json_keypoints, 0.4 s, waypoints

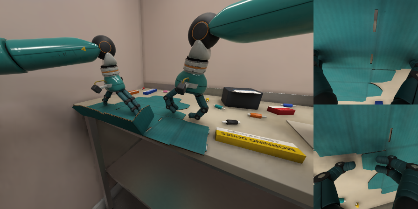R 534 77 15, 17 17 -97, 14 97 20, 41, tips 0 -30 130, 12 28 130, -12 28 130. L 518 331 -2, 15 -4 -99, 17 99 -1, 126, tips 0 102 125, 12 -103 128, -12 -102 129. Base. Head 22 19. Camera 190 34 163, 88 35 -32, 37 -93 0
{"right": {"points": [513.0, 57.0, 131.7, 529.7, 47.7, 9.3, 538.0, 107.2, 21.3], "thumb": [0.0, -30.4, 130.0], "index": [11.5, 28.3, 130.1], "middle": [-11.5, 27.8, 130.2]}, "left": {"points": [500.7, 335.7, 116.3, 530.5, 403.0, -3.3, 505.9, 259.0, -1.2], "thumb": [0.0, 102.0, 125.4], "index": [11.5, -102.7, 128.2], "middle": [-11.5, -102.1, 128.7]}, "base": [0.0, 0.0, 0.000], "head": [0.382, 0.325]}

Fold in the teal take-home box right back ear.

{"right": {"points": [513.2, 58.9, 121.0, 530.1, 48.4, -1.6, 538.7, 110.3, 10.9], "thumb": [0.0, -31.4, 130.2], "index": [11.5, 29.3, 130.3], "middle": [-11.5, 30.0, 130.5]}, "left": {"points": [498.8, 334.6, 107.9, 529.3, 403.4, -10.7, 502.4, 259.8, -10.9], "thumb": [0.0, 99.2, 127.7], "index": [11.5, -97.5, 132.0], "middle": [-11.5, -102.2, 128.5]}, "base": [0.0, 0.1, 0.000], "head": [0.379, 0.325]}
